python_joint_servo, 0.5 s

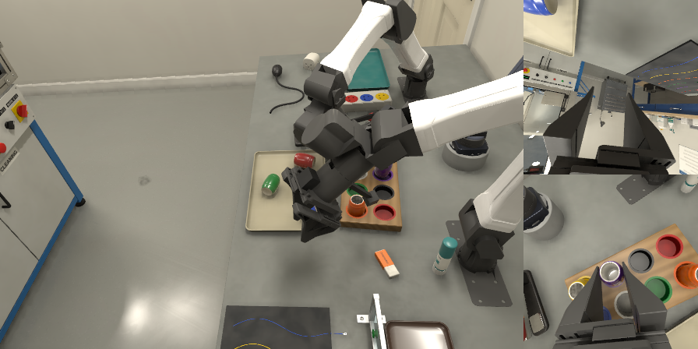R joints 48 42 74 78 51 67, 211 78 75, -60 28 -75, 41 91 1, 35. L joints 4 -14 127 23 103 14, 405 304 116, 69 18 -70, -26 96 -1, 51. Camera 393 753 707, 12 -70 -70, -99 -7 -10
right.servo_j([0.843, 0.737, 1.288, 1.364, 0.892, 1.170])
right.gripper.move(0.035)
left.servo_j([0.073, -0.241, 2.219, 0.393, 1.806, 0.249])
left.gripper.move(0.051)

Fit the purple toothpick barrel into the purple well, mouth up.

right.servo_j([0.848, 0.735, 1.314, 1.345, 0.885, 1.174])
right.gripper.move(0.025)
